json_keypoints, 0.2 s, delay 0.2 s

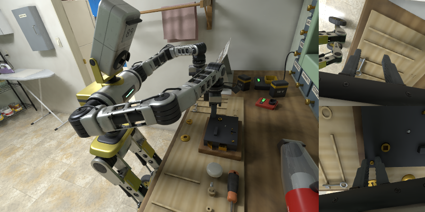R 476 81 82, 0 0 -100, 11 -99 0, 14. L 384 314 111, 0 0 -100, 100 10 0, 45. Base. Camera 491 -573 539, -33 79 -52, 94 31 -14
{"right": {"points": [475.5, 81.3, 202.1, 473.8, 98.6, 82.1, 477.5, 64.4, 82.1]}, "left": {"points": [384.1, 314.5, 231.1, 416.6, 317.4, 111.2, 352.0, 311.2, 111.1]}, "base": [0.0, 0.0, 0.000]}

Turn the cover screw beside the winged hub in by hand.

{"right": {"points": [475.5, 81.2, 202.2, 479.9, 90.5, 82.2, 471.5, 72.4, 82.2]}, "left": {"points": [384.1, 314.3, 231.2, 416.6, 317.3, 111.2, 352.0, 311.0, 111.1]}}
